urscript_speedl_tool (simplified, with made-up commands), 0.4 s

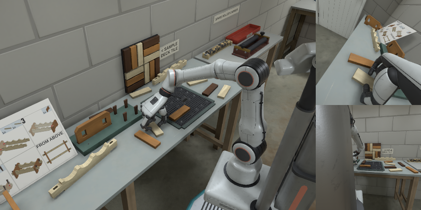R -28 925 1001, 0 100 -1, -86 0 -51, 20, tips 24 35 155, 24 92 157, 9 61 91, -14 58 82, -31 59 74. Base. Camera 1787, 0 61 79, 100 1 0

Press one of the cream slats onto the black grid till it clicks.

speedl(in_tool([-0.002, -0.003, -0.010, 0.00, 0.00, 0.00]), a=5)
rq_move(244)
set_thumb([0.000, 0.000, 0.000])
set_index([0.000, 0.000, 0.000])
set_middle([0.000, 0.004, -0.003])
set_ring([0.000, 0.003, -0.004])
set_little([0.000, 0.001, -0.004])
set_base([0.000, 0.000, 0.000])
